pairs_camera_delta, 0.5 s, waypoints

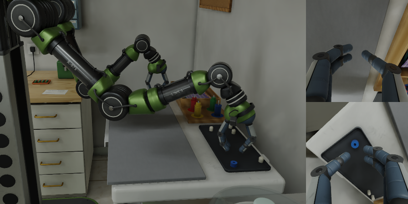R 258 140 943, -3 94 34, -92 -16 36, 27, tips 0 -23 145, 12 21 147, -12 22 147. L 17 -57 1444, -2 94 34, 99 -3 13, 19, tips 0 18 145, 12 -17 146, -12 -17 146. Base. Camera 513, 2 -94 -34

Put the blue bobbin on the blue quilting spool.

R: position x=+0 y=+49 z=+11 rotation rx=+0.0 ry=+0.1 rz=-0.5 grip=-1 thumb thumb_x=+0 thumb_y=+0 thumb_z=+0 index index_x=+0 index_y=+0 index_z=+0 middle middle_x=+0 middle_y=+0 middle_z=+0 | L: position x=+0 y=+0 z=+0 grip=+1 thumb thumb_x=+0 thumb_y=+0 thumb_z=+0 index index_x=+0 index_y=+0 index_z=+0 middle middle_x=+0 middle_y=+0 middle_z=+0 | base forward=+0 left=+0 turn_left=+0.0
